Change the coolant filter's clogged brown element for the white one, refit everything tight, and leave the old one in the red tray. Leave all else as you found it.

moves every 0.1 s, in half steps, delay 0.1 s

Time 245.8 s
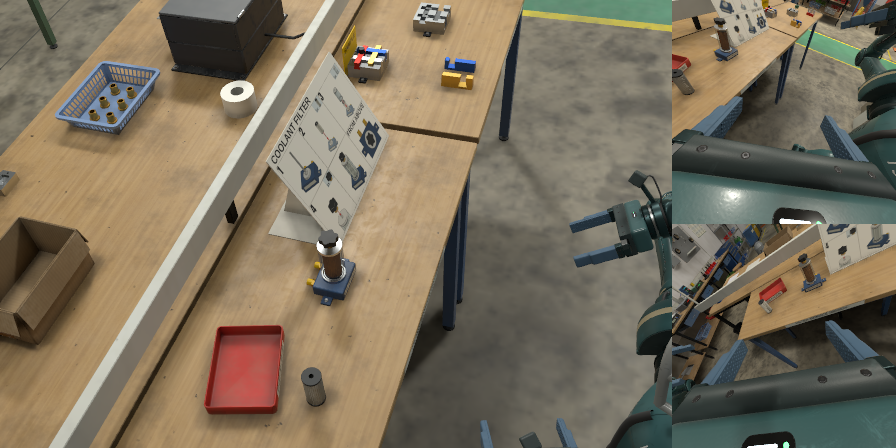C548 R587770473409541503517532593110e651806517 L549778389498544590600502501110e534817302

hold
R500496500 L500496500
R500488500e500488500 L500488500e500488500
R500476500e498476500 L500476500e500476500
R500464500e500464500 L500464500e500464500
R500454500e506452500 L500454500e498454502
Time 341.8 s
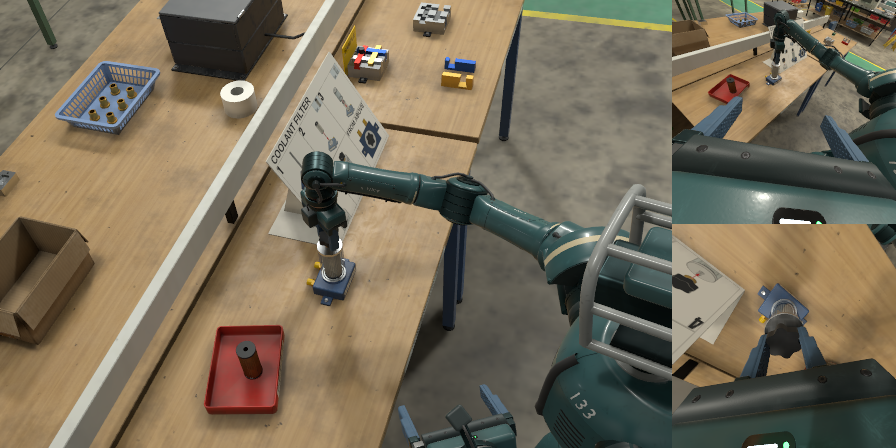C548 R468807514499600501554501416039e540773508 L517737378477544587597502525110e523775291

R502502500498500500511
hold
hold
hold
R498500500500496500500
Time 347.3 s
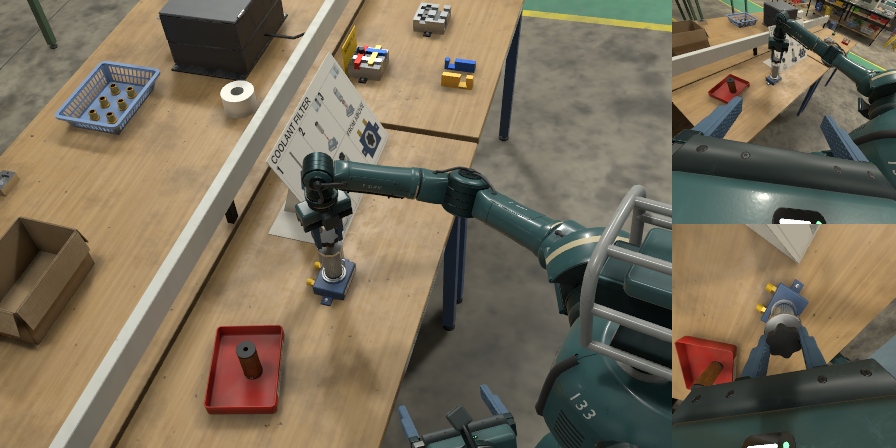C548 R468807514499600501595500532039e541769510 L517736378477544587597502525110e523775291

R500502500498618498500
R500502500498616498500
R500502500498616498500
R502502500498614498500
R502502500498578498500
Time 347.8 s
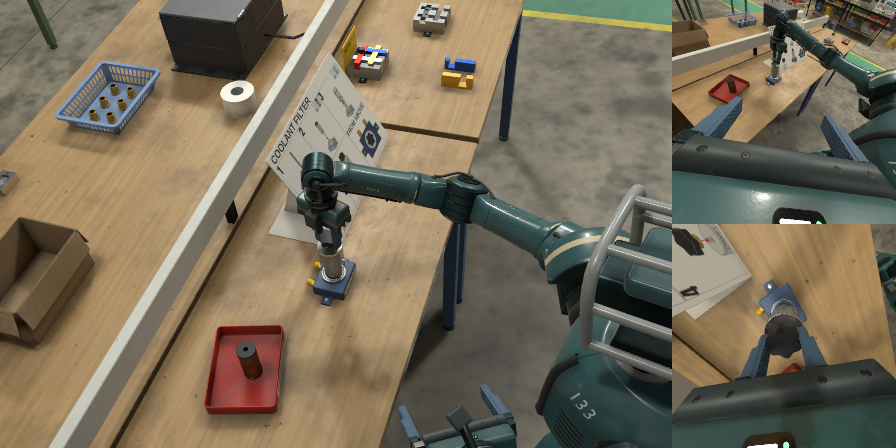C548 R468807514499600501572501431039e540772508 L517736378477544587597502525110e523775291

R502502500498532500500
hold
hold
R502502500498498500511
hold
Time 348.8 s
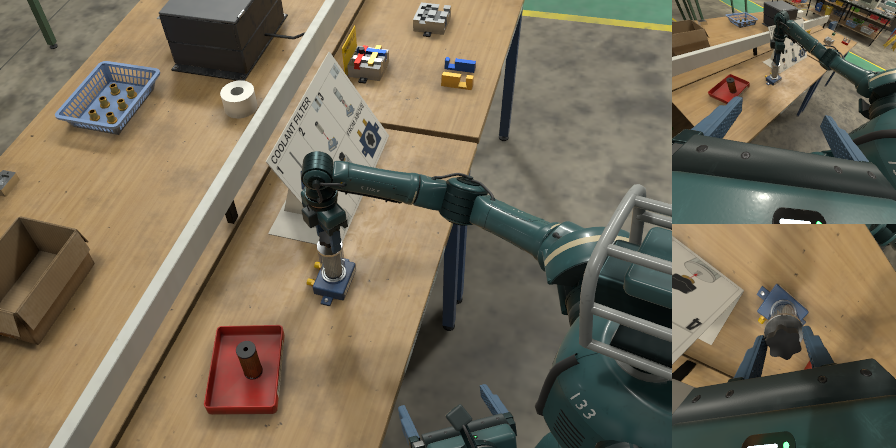C548 R468807514500600500558500418050e540773508 L517737378477544587597502525110e523775291

R500498500500390502500
R500498500500384502500
R500500500500382502500
R500500500500382500500
R500498500500384500500
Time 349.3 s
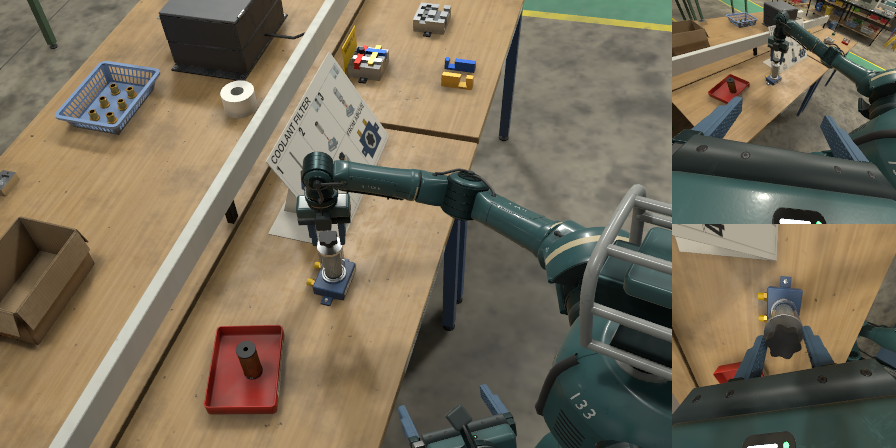C548 R468807514500600500600500508050e541770509 L517737378477544587597502525110e523775291

R500500500498382502500
R500500500498384502500
R500500500500382502500
R498500500500382502500
R500500500500384502500
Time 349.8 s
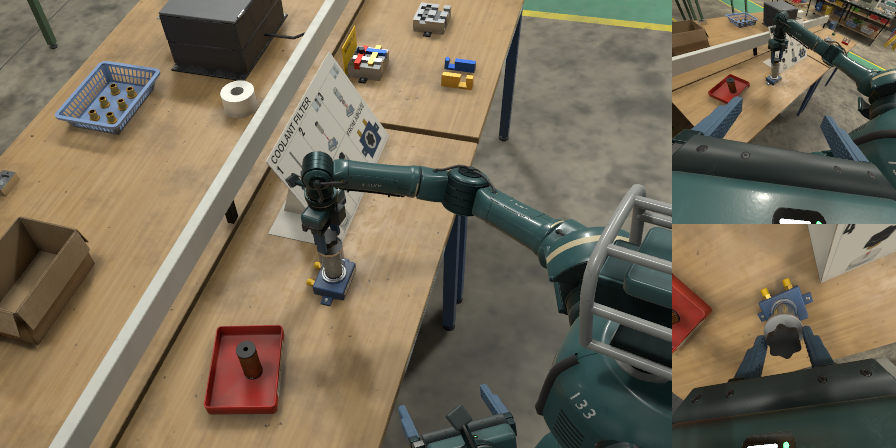C548 R468807514500600500537500593050e541768510 L517737378477544587597502525110e523775291

R500500500500382502500
R500500502500382502500
R500498500500382500500
R500500500500382500500
R500500500498384502500
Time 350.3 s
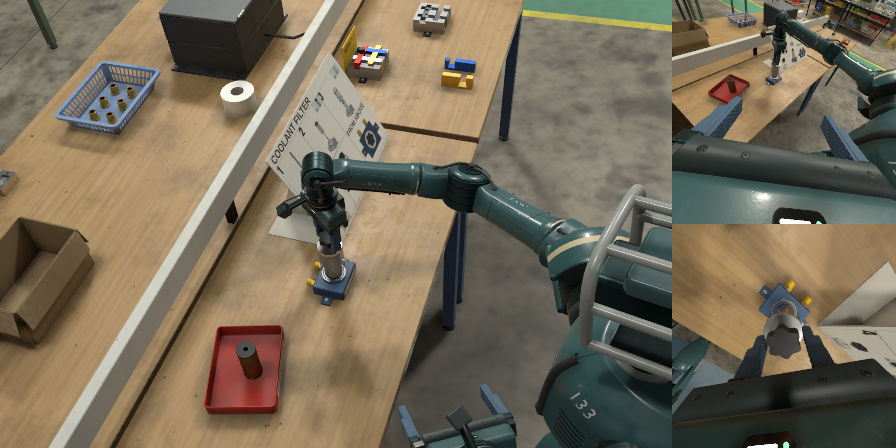C548 R468807514500600501434500575050e542766511 L517737378477544587597502525110e523775291

R500500502498382502500
R500498500500382502500
R500500498500382502500
R500500500500384500500
R500500500500384500500
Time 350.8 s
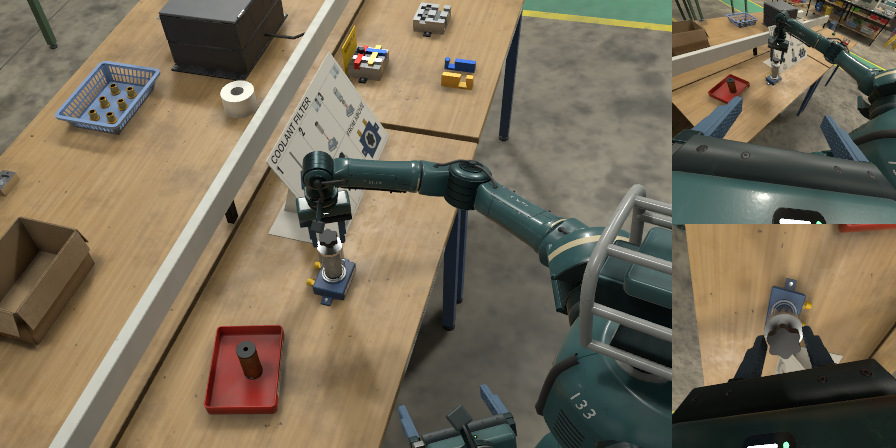C548 R468807514500600500403500475050e542765512 L517737378477544587597502525110e523775291

R498500500500396502500
R500500500500414502500
R500500500500440500500
R500500500500464500479
R500500500500482500500
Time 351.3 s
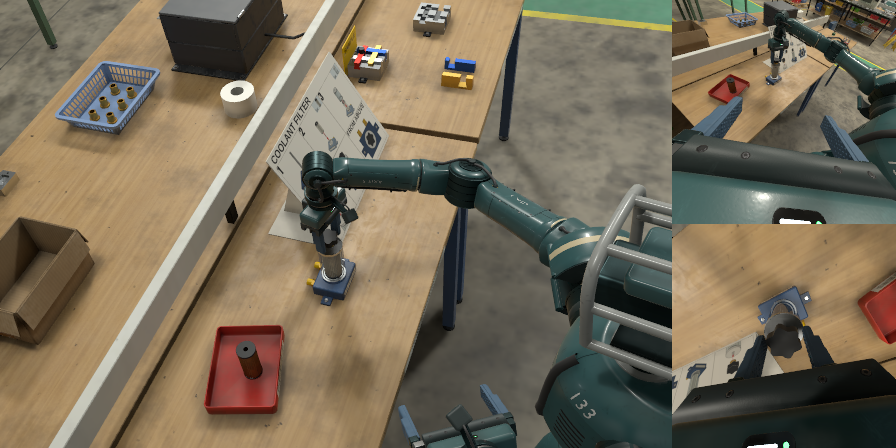C548 R468807514500600500449500414050e542764512 L517736378477544587597502525110e523775291

hold
hold
R500500500500504500500
R500500500500540500500
R500500500500584498500
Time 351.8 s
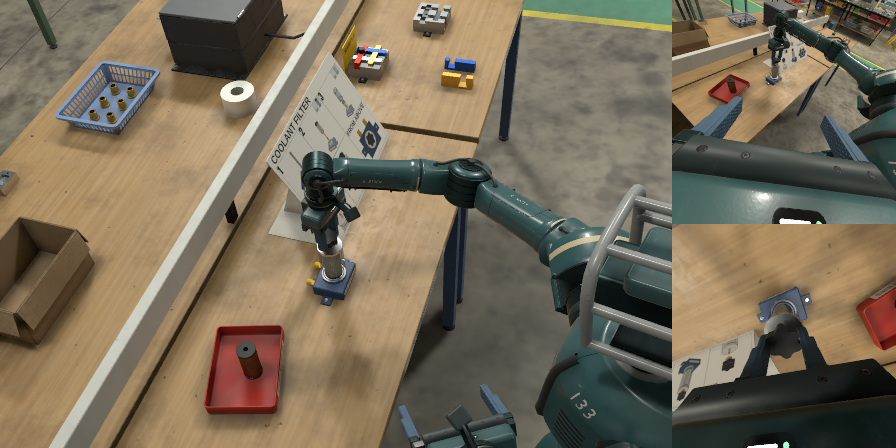C548 R468807514500600500450500413039e542764512 L517737378477544587597502525110e523775291

R500500500500610498500
R500500500500614498500
R500500500500614498500e498512496
R500500500500616496500
R500500500498618496500
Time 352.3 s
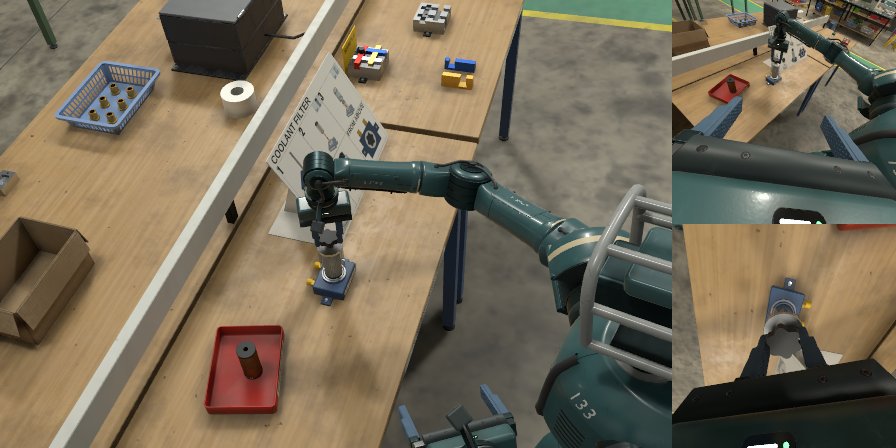C548 R468807514499600501400499498039e543765512 L517737378477544587597502525110e523775291

R500500500498616496500
R500500500498614496500
R500500500498616496500
R500500500498616496500
R500500500496616496500
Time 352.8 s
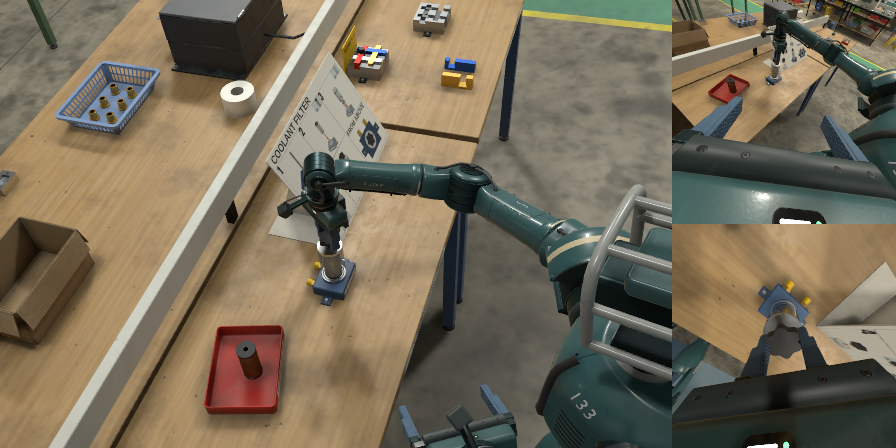C548 R468807514499600501452498588039e542767511 L517736378477544587597502525110e523775291

R500502500496618496500
R500502500496616498500
R500502500496616498500
R500502500496616498500
R500502500496616498500
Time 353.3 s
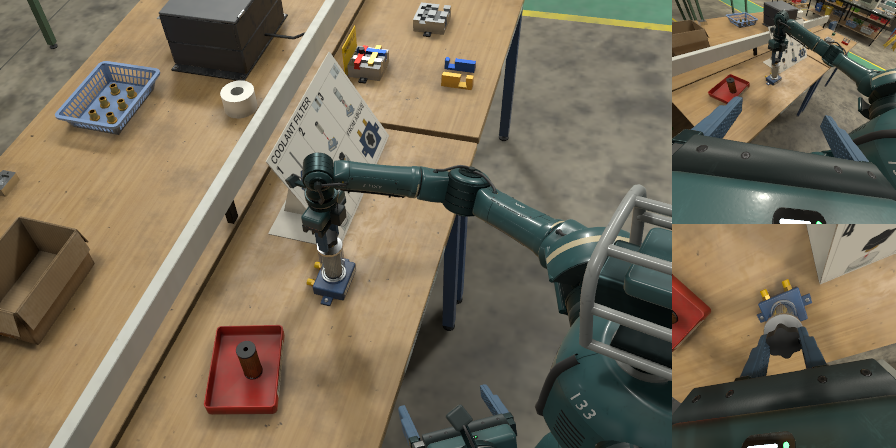C548 R468807514499600502556499583039e542768510 L517736378477544587597502525110e523775291

R500502500496616498500
R500502500496618500500
R500502500496616500500
R500502500498616500500e492516492
R500502500498616500500
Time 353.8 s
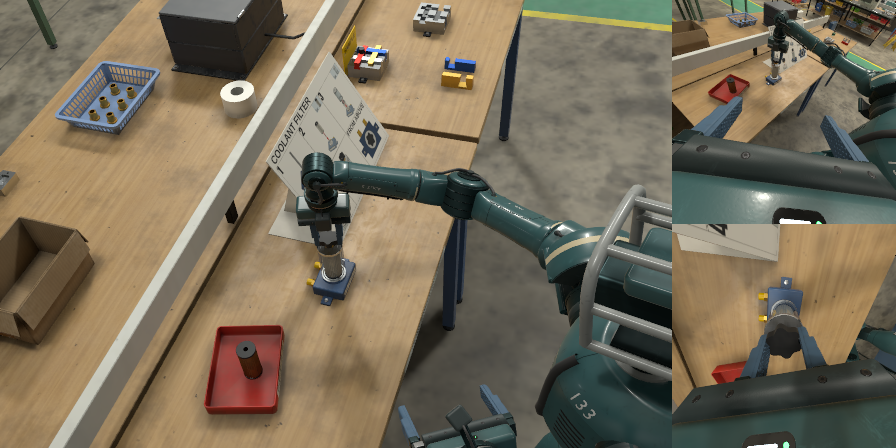C548 R468807514500600502599500489039e541770509 L517737378477544587597502525110e523775291

R500502500498616500500
R500502500498614500500
R502502500498576500500
R502502500498532500500
hold
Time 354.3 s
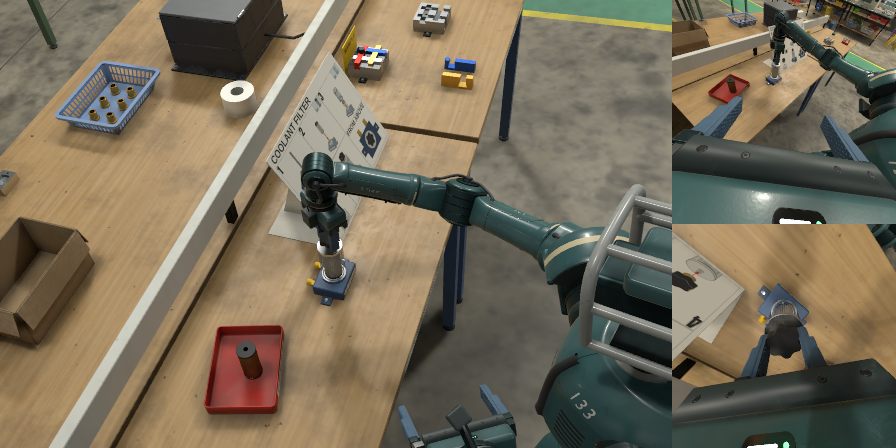C548 R468807514500600501554501416039e540773508 L516737378477544587597502525110e523775291

hold
R500500500500500500500
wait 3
R500500500500500500511
hold
hold
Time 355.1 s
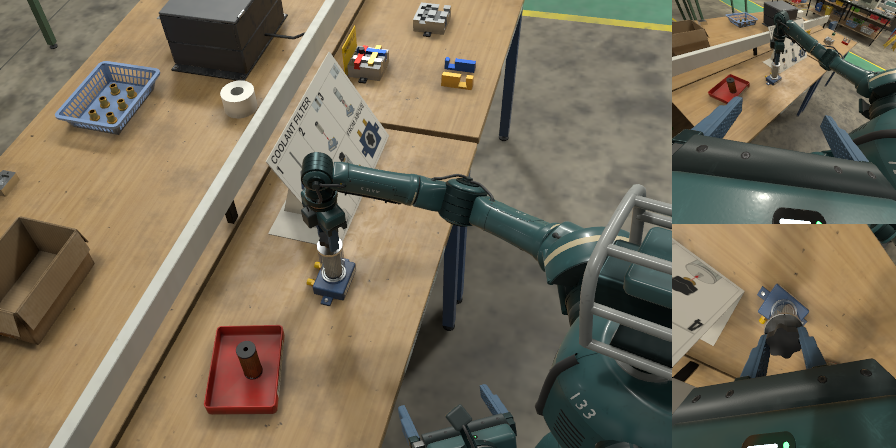C548 R468807514500600501553501415043e540773508 L517737378477544587597502525110e523775291

R500500500
R500500500500498500500
R500500500498466500500
R500502500498420500500
R502502500498392502500
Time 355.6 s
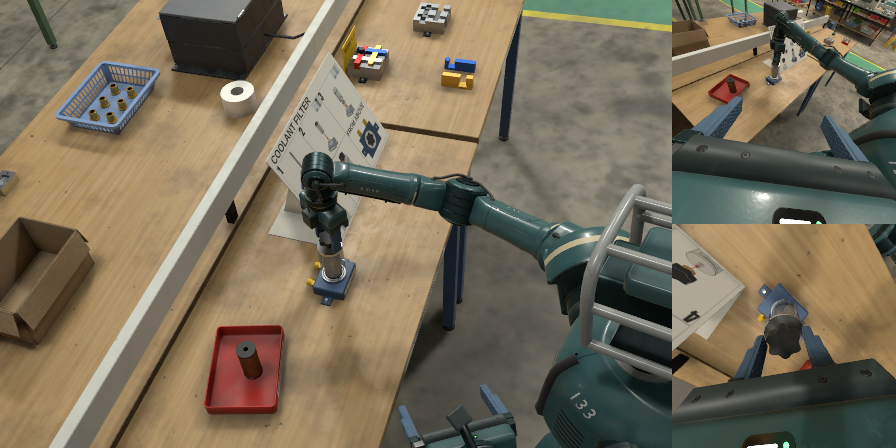C548 R468807514500600500567500426050e540773508 L517736378477544587597502525110e523775291

R502500500498384502500
R500498500500384502500
R498500500500382502500
R500500500500382502500
R500498502500384502500
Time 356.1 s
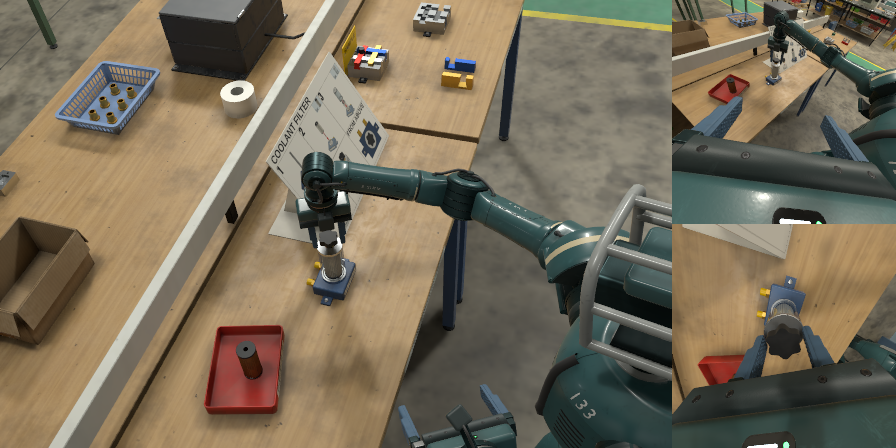C548 R468807514500600500597500526050e541770509 L517737378477544587597502525110e523775291

R500498500500382502500
R500500500500382502500
R500500500500382502500
R500500500500384500500
R500500500500382500500
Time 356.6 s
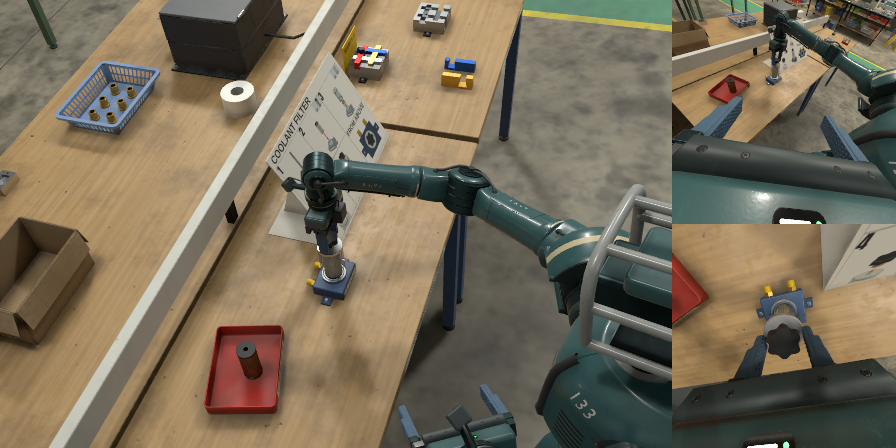C548 R468807514500600500521500598050e542768510 L517737378477544587597502525110e523775291

R498500500498382502500
R500500500498382502500
R500500500500384502500
R500500500500384502500
R500500500500384500500
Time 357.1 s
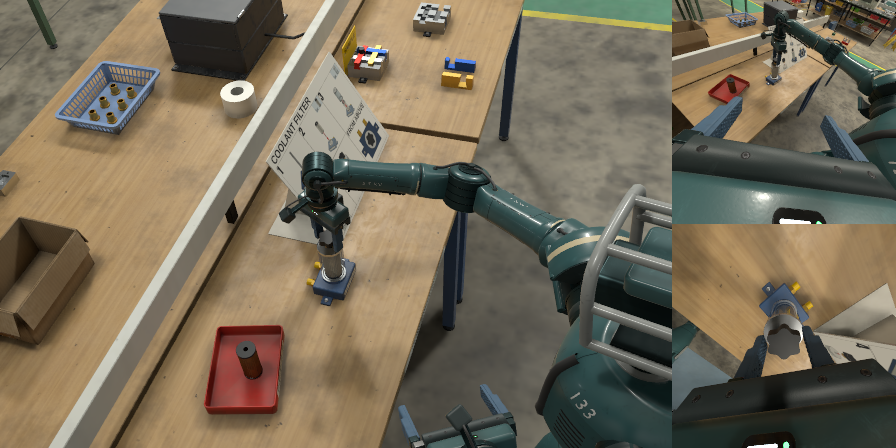C548 R468807514500600500422500562050e542766511 L517737378477544587597502525110e523775291

R500500500500384500500
R500498500500384502500
R500500500500382502500
R500500500500382502500
R500500500500394500500
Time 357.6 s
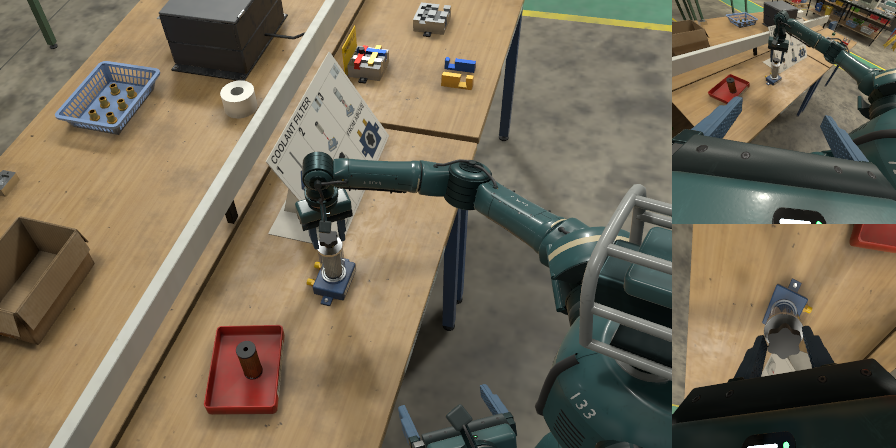C548 R468807514499600500409500458050e542765512 L517736378477544587597502525110e523775291

R500500500500410500500
R500500500498434500500
R500500500500458500479
R500500500500478500500
hold
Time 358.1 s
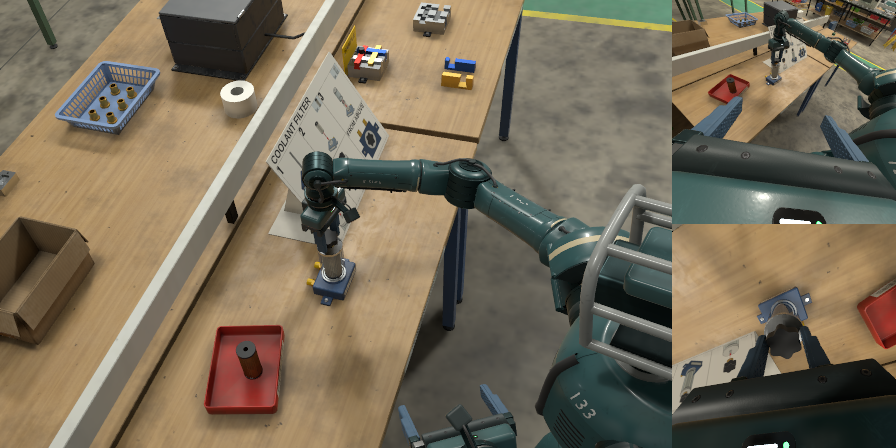C548 R468807514500600500453500412040e542764512 L517737378477544587597502525110e523775291

hold
hold
R500500500500530500500
R500500500500576500500
R500500500500604498500
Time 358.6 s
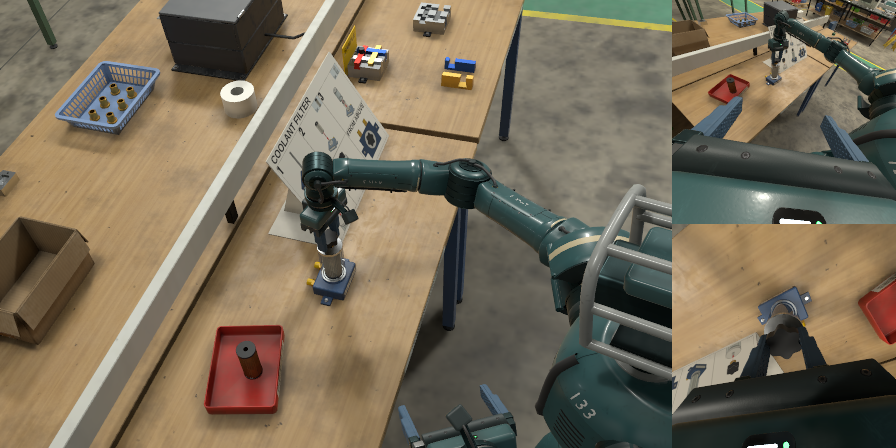C548 R468807514500600500440500420039e542764512 L517737378477544587597502525110e523775291

R500500500500614498500
R500500500500614498500
R500500500500614498500
R500500500500612498500
R500500500498614496500e496508494
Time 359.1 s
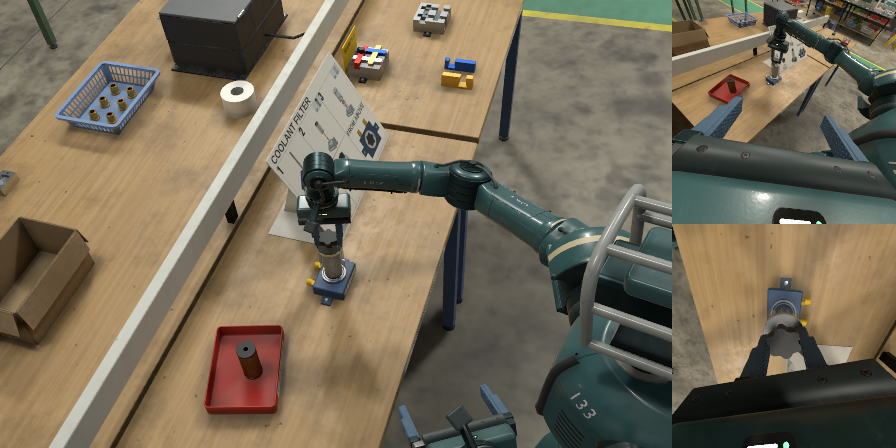C548 R468807514499600501401499513039e543765512 L517736378477544587597502525110e523775291

R500500500498614496500
R500500500498614496500
R500500500498612496500
R500500500498612496500
R500500500496614496500
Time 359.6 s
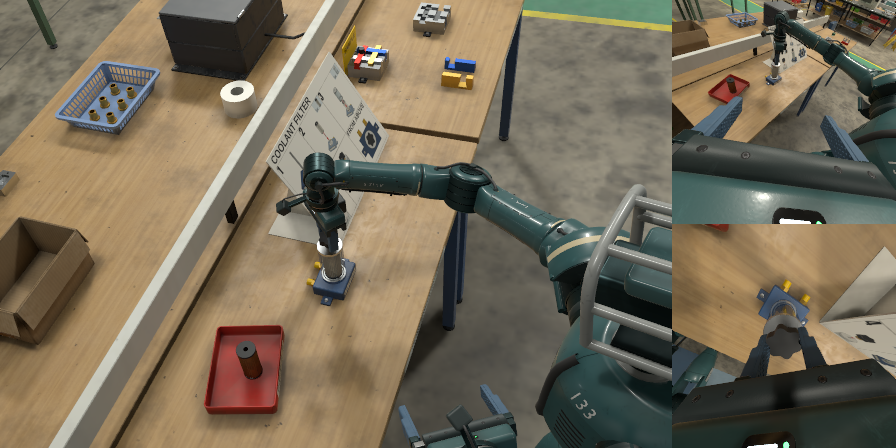C548 R468807514499600501463498593039e542767511 L517736378477544587597502525110e523775291

R500500500496614498500
R500500500496614498500
R500500500496614498500e492512492
R500500500496614498500
R500500500496612498500
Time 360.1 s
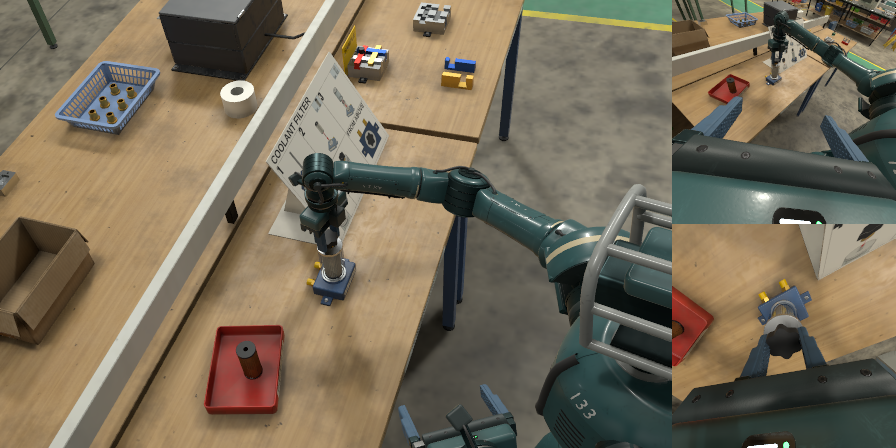C548 R468807514499600502564499577039e542769510 L517736378477544587597502525110e523775291

R500500500496612498500
R500502500496614500500
R500502500496604500500
R500502500498586500500
R500502500498570500500
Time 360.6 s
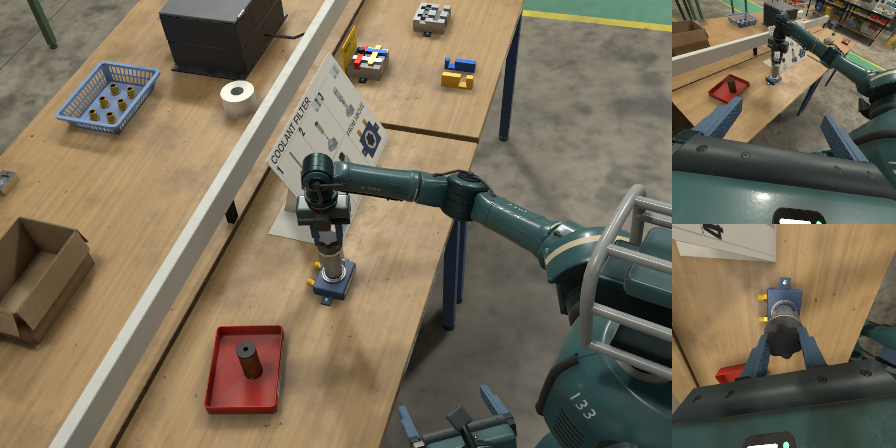C548 R468807514500600501599500488039e541771509 L517737378477544587597502525110e523775291

R500502500498558500500
R500502500498544500500
R500502500498534500500
R500502500498522500500
R500502500498512500500
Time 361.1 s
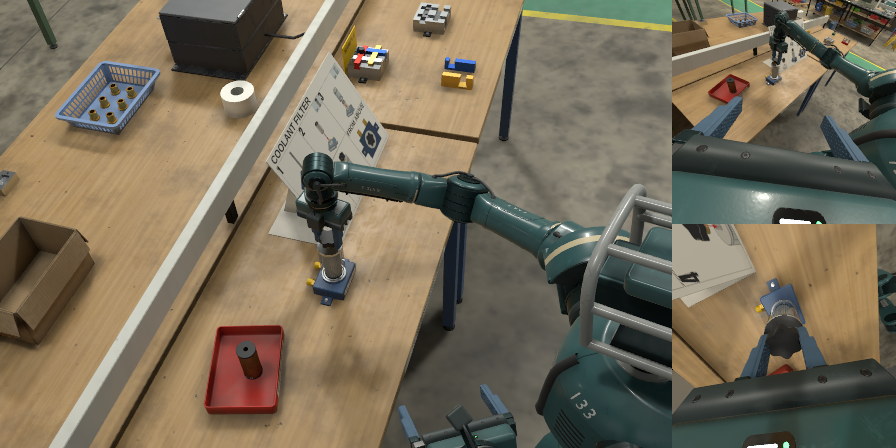C548 R468807514500600501586501450039e540772509 L517737378477544587597502525110e523775291

hold
hold
R500500500500500500500
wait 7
R500500500500500500512
hold
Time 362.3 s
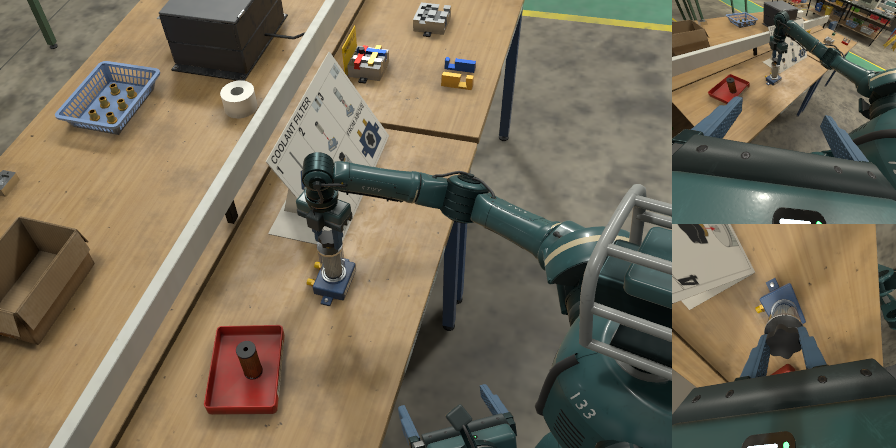C548 R468807514499600501586501448039e541772509 L517737378477544587597502525110e523775291

hold
hold
R500500500500500500509
R500494500500502500500
R500484500498504498500
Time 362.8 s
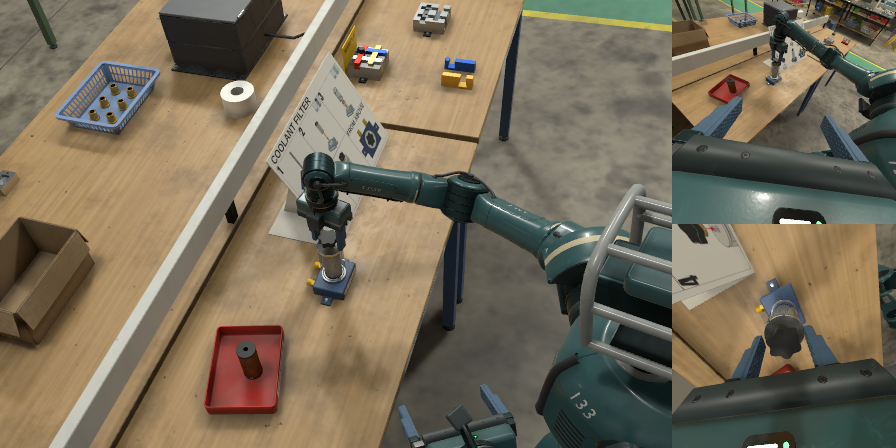C548 R468807514499600501586501448060e541772509 L517737378477544587597502525110e523775291

R502470498498498500500
R506460496502488504500
R510454495505472512500e527480525
R517454491507454518500e546482537
R525462487511434523500
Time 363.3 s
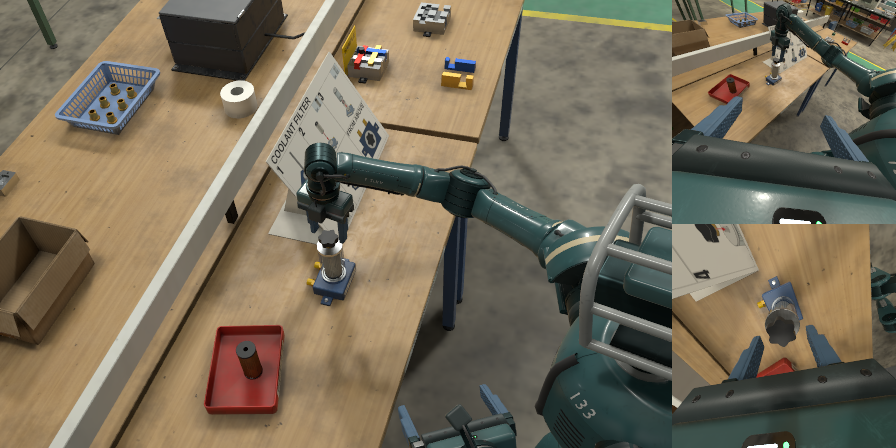C548 R469799514495600502590505456060e543769511 L516737378477544587597502525110e523775291

R529474484517420527500
R531480480522412529500
R533480480528410532500
R533480480534410530500
R533480480541414528500
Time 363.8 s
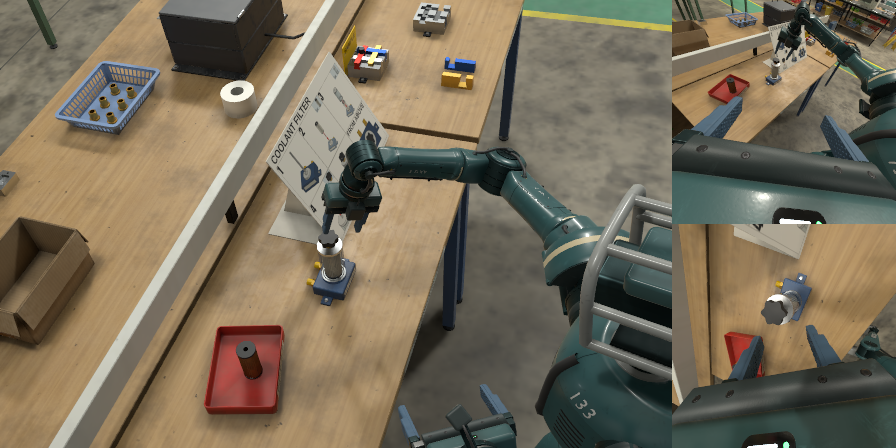C548 R477792509467594506590529531060e563767523 L517737378477544587597502525110e523775291

R531478480547418527500
R531478480553420527500
R529480482551430525500
R527484483545442520500
R519488487533458514500
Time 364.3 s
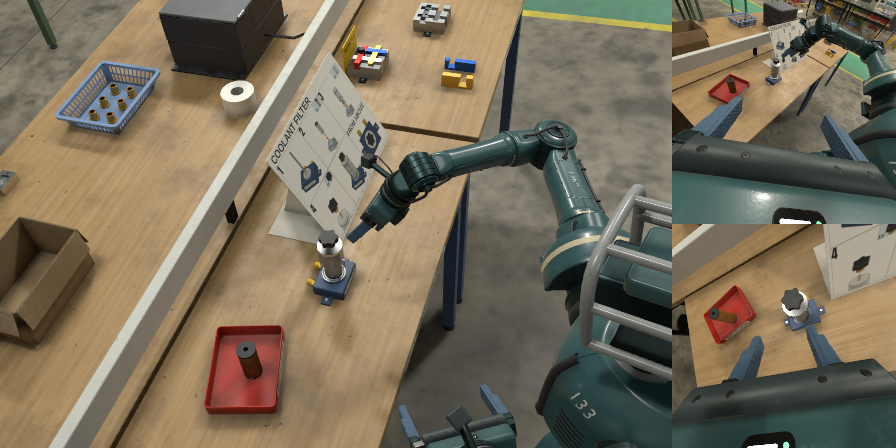C548 R486786503439579508533516593060e588756528 L517736378477544587597502525110e523775291

R512492493522472509500
R506496496512486505500
hold
hold
R498500502
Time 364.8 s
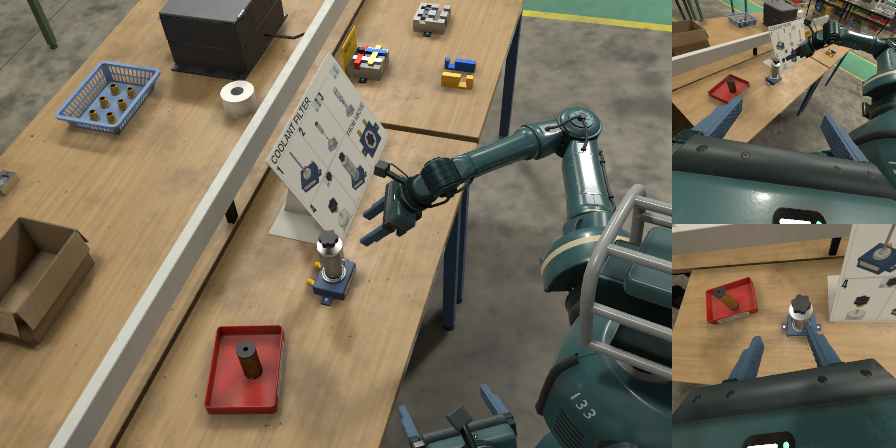C548 R490784501431572507510499600060e596750527 L517737378477544587597502525110e523775291

hold
hold
hold
hold
hold
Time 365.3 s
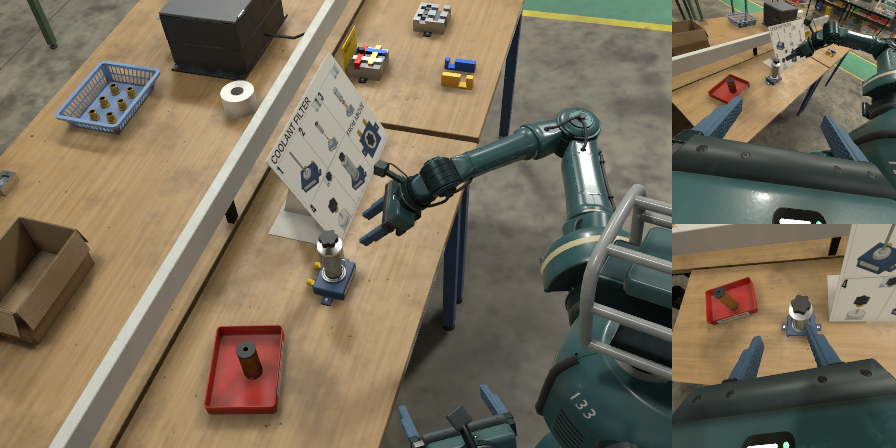C548 R489784501431572507510500600060e596750527 L517737378477544587597502525110e523775291

hold
hold
hold
hold
